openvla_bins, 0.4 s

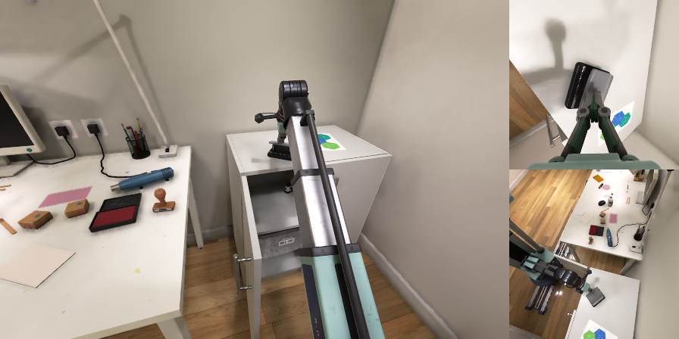R 104 -120 760, -2 44 90, -3 -90 43, 0. Base. Head 2 31. Camera 722, 0 -86 -51

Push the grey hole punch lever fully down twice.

127 147 137 127 127 128 0 128 128 128 128 128
